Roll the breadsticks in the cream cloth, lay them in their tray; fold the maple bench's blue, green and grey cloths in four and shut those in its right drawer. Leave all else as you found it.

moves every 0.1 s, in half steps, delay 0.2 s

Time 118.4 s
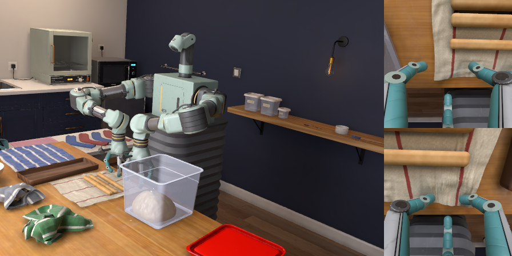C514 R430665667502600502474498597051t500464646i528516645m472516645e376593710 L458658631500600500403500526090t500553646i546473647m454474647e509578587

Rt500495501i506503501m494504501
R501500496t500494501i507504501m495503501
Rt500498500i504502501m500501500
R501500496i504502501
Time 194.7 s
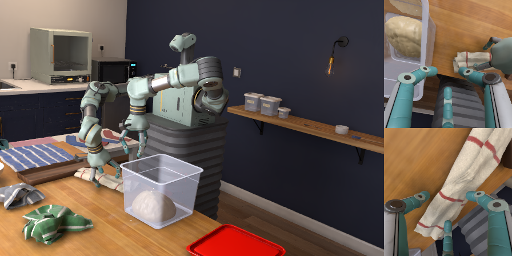C514 R422660635519591536543459580080t500452647i541524647m459524647e402580679 L456621613501600500400501500049t500532647i528484647m472484647e519536596

hold
R503498508
R506498511
R509498516
R508498518
R508498518
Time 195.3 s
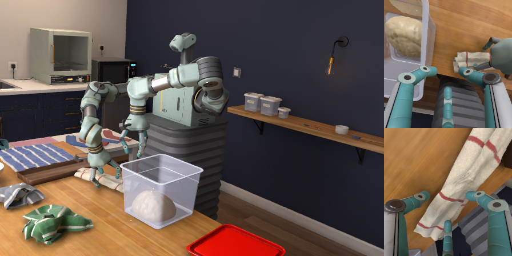C514 R423660635519591536543459580080t500452647i541524647m459524647e401580680 L456621613501600500400501500049t500532647i528484647m472484647e519536596

R509498516i499500500m501500500
R504496510t500504499i495497499m505497499
R502494505t500508499i490494498m510494498
R499492502t500512498i485491497m515491497
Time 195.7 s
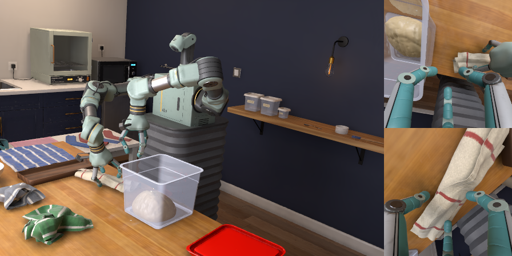C514 R424660638519591536543459580079t500452647i541524647m459524647e400580681 L456621613501600500400501500049t500532647i528484647m472484647e519536596

R498490499t500513498i486492497m514492497
R498488499t500512499i488493498m512493498
R499488502t500509499i492495499m508495499
R499486502t500505500i496498500m504498500
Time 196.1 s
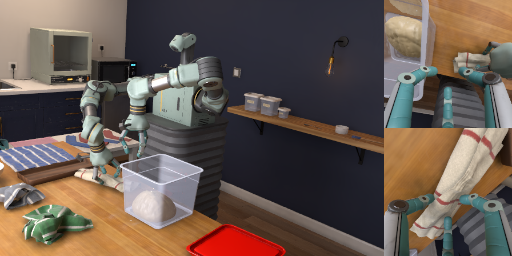C514 R424659637519591536543459580046t500466644i526515644m474515644e400579681 L456621613501600500400501500049t500532647i528484647m472484647e519536596

R499488502t500502501i500500501m500500501
R499490502i501501502m499501502
Rt500500501i502501502m498501502
hold
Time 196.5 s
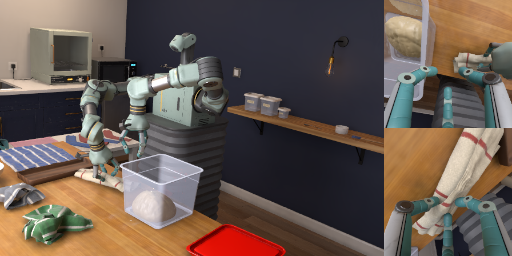C514 R423658637519591536543459580034t500472645i521512644m479512644e400578681 L456621613501600500400501500049t500532647i528484647m472484647e519536596

Rt500500501
hold
Ri501500501
R498498506t500499501i501501501m499501501
R493498506t500496500i504502500m496502501
R489498506t500496500i504503500m495503501
R487498506t500496500i505503500m495503500
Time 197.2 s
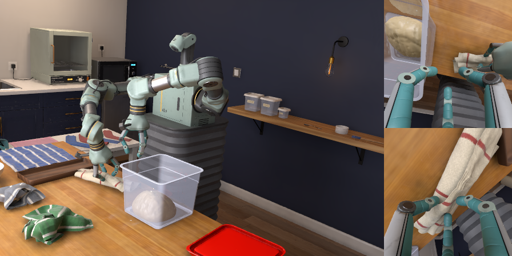C514 R423657637519591536543459580038t500472647i524514646m477513646e400578681 L456621613501600500400501500049t500532647i528484647m472484647e519536596

R489498506t500501500i501500500m499501500
R493498508497500501500t500501500
R495498507497500503500i499500500
R498498506495500502500t500504499i495497499m505497499
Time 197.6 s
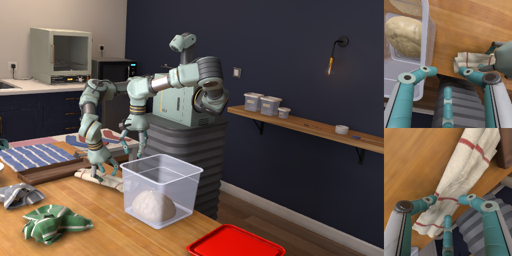C514 R421658637519591536543459580047t500469646i528516646m473516646e399578682 L456621613501600500400501500049t500532647i528484647m472484647e519536596

R498496506495500502500t500503500i498499500m502499500
R496496505495500502500t500504501i497498501m503498501
R495498507t500503501i497498501m503498501
R495498507497500503500t500505500
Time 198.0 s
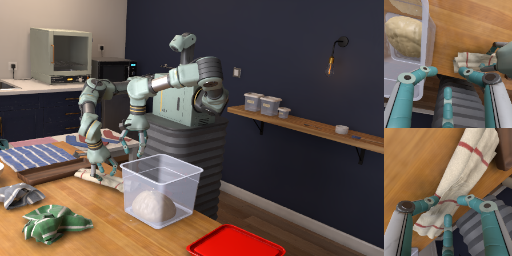C514 R421658637518592534544461581040t500472646i525514646m476514646e398577683 L456621613501600500400501500049t500532647i528484647m472484647e519536596

R498498506495500502500t500506500i495497500m505497500
R500498504494500504500t500505500i495497500m505497500
Rt500505500i495497500m505497500
R500498504495500502500t500504500i495497500m504497500
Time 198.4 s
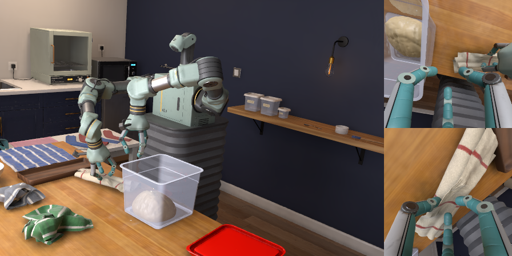C514 R420658638517593532544464582030t500478647i521512647m480512647e396577684 L456621613501600500400501500049t500532647i528484647m472484647e519536596

R500500504495500502500t500505500i495497500m505497500
R499500502494500504500t500503500i497499500m503499500
R499500502494500504500t500505498i494497497m506497497
R499500502494500504500t500509496i489494494m511494494
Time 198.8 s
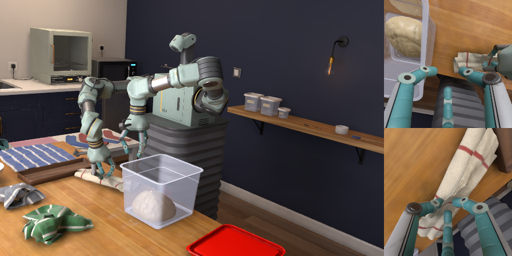C514 R420658638516594529545467583017t500484647i515508647m485508647e395576685 L456621613501600500400501500049t500532647i528484647m472484647e519536596

R500500504495500502500t500511495i486492492m514492492
Ri490494495m510494495
R500498504497500501500
R501498503497500501500
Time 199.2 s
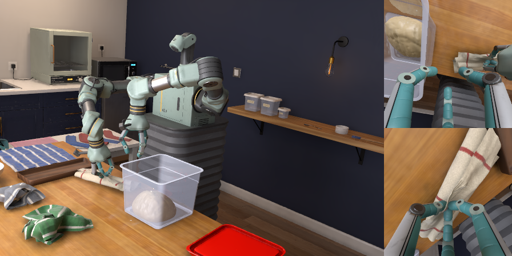C514 R420658638514595527545470584000t500491644i507504643m494504643e394576686 L456621613501600500400501500049t500532647i528484647m472484647e519536596

R499498502497500501500t500506497
R501498503497500501500i493496496
Rm507495496
hold
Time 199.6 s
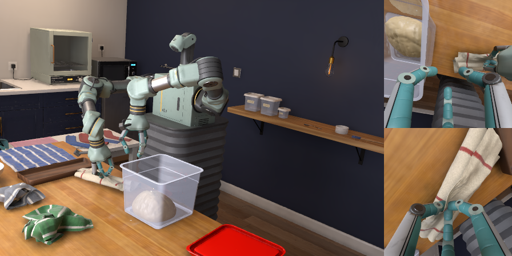C514 R420659637513596525546471584000t500491644i507504643m494504643e394576686 L456621613501600500400501500049t500532647i528484647m472484647e519536596

hold
R500492504497500501500t500507497i492496496
R502486507495500502500
R503478510492500503500
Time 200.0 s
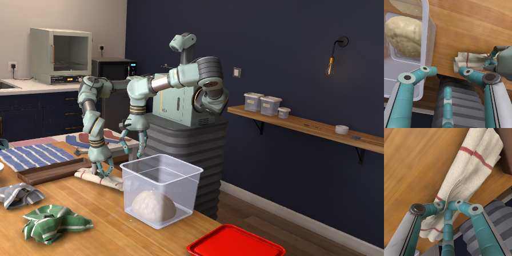C514 R420658637513596525546472585000t500490644i507504643m495504643e394576686 L456621613501600500400501500049t500532647i528484647m472484647e519536596

R504472510491500505500
R506468513490500504500i492495495
R507466514489500506500
R507468516489500506500
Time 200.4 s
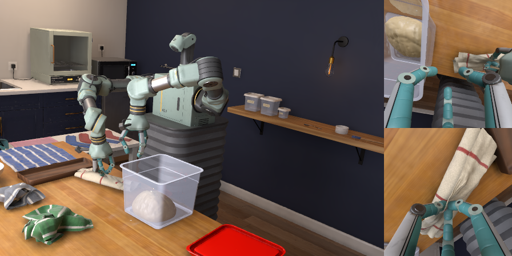C514 R420655638511597520546477586000t500491645i507504644m495504643e392572689 L456621613501600500400501500049t500532647i528484647m472484647e519536596

R507470514486500507500
R507474516486500507500
R507480516486500507500
R510488519486500507500
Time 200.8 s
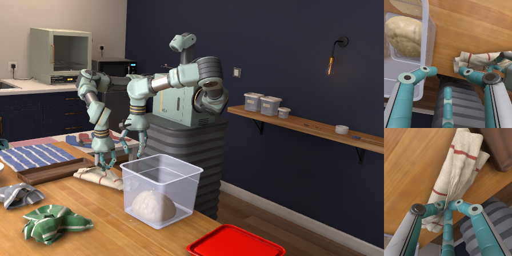C514 R421650640507599513547485587000t500491645i507504644m495504643e389568692 L456621613501600500400501500049t500532647i528484647m472484647e519536596

R509494521486500507500
R514498525484500509500
R515498527483500510500
R516500530481500510500
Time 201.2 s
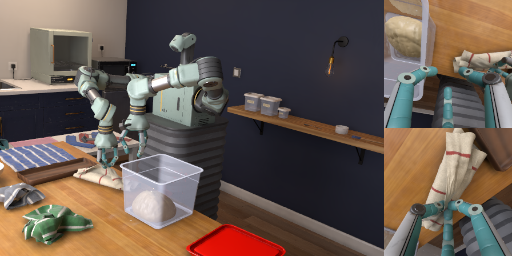C514 R422649642503600506547494588000t500491645i507504644m495504643e386566696 L456621613501600500400501500049t500532647i528484647m472484647e519536596

R515500532481500510500
R516500530483500510500e489490517
R514500529484500509500e492490514
R514500525486500507500
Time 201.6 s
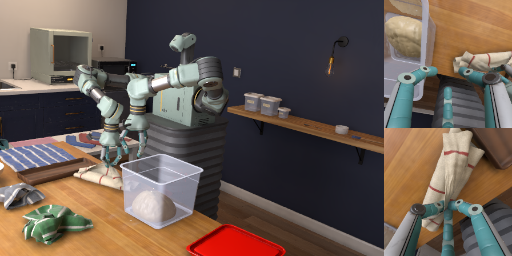C514 R425650647497600495547506588000t500491645i507504644m495504643e384565699 L456621613501600500400501500049t500532647i528484647m472484647e519536596

R512500520490500504500
hold
hold
R502498505
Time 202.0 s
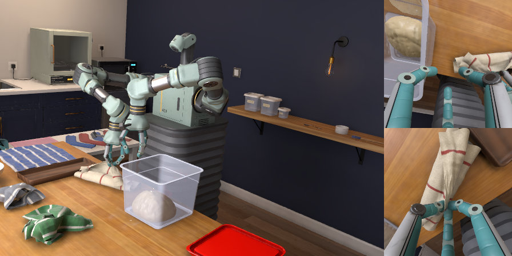C514 R426650649494599489547513587000t500491645i507504644m495504643e383563701 L456621613501600500400501500049t500532647i528484647m472484647e519536596

hold
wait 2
R500498504494500498500 L491504507504496495500t500501500i501499500m499500500
R499498504490500494500 L478510511508492490500t500502500i502499500m498499500
R499498504483500489500 L461518517515486484500
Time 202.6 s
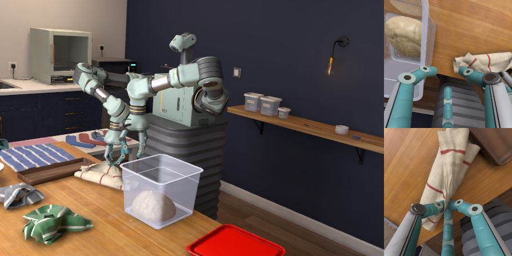C514 R426650650494599488547513587000t500491645i507504644m495504643e383563701 L456621613501600501400501499049t500533647i528484647m472484647e519536596

R498498506478498485500 L449524521519482480500t500502500i502499500m498499500
R498498506472498483500 L438530525521480474500
R498498506469498481500 L433534527523478470500t500502500m498499500
R500498506469498479500 L432540529523476468500i501499500
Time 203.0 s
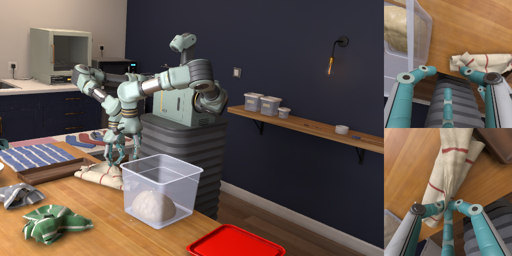C514 R426650650501597478548519586000t500491645i507504644m495504643e378567708 L449625615511599511401512491054t500535647i530483647m470483647e507541597

R500498506469498479500 L433544527521476468500t500502500i501499500
R500498506471498480500 L438548525520478471500i501499500
R500500504474498483500 L445550524517482474500t500502500i502499500m499499500
R501498503479498487500 L460552521513486479500t500501500
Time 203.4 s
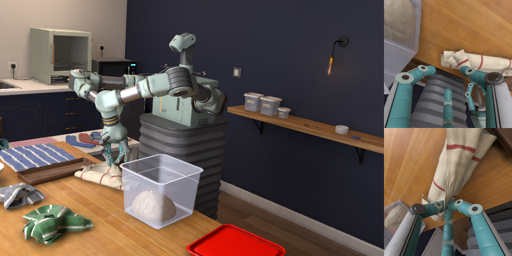C514 R426650650513592462549527582000t500491645i507504644m495504643e372575720 L438632619526593525407531481057t500537647i531482647m468482647e489550601

R501498503487498490500 L473556515508490484500
R504498501491500494500 L491566512
L504578510
L513582510
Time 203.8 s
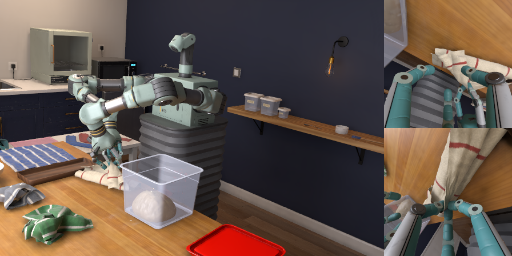C514 R426650650519587454551532580000t500491645i506504644m495504643e369580726 L432641622534588533412542478060t500538647i533481647m468481647e478561605

L516578508
L513554505
hold
R501498503
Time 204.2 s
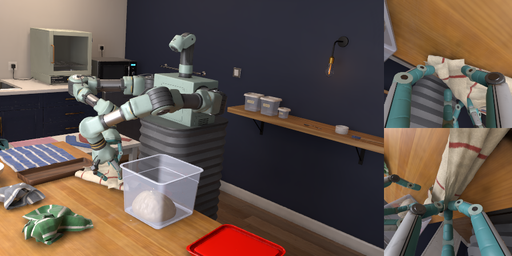C514 R426650650519586453551532580000t500491645i506504644m495504643e369581727 L434653623534588533412542478060t500538647i533481647m468481647e477569604

hold
hold
hold
hold
hold
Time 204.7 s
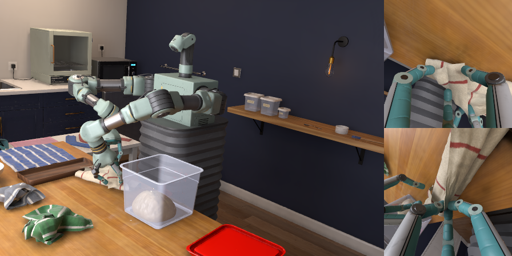C514 R426650650519586453551532580000t500491645i506504644m495504643e369581727 L434655623534588533412542478060t500538647i533481647m468481647e477570604

R504498500
hold
hold
R504498500
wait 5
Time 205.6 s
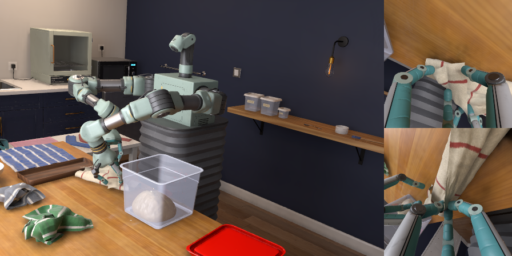C514 R426650649519586453551532580000t500491645i506504644m495504643e369581727 L434655623534588533412542477060t500538647i533481647m468481647e477570604

R504498501499494504500 L506486500499500502500t500499499i498501499m502501499
R504498501499490508500 L509474495499502504500t500499500i499501500m501501500
R504496501497484514500e503482486 L511456489498502506500t500496500i495503499m505503499
R504496501495480517500 L514446486495502507500t500497500i498501500m502501500e516458493
R504496501496476520500 L515440484494502509500i496502499m504502499e522448494
R504498501496474520500 L517438483494504509500t500494499i492504498m508505498e526448493
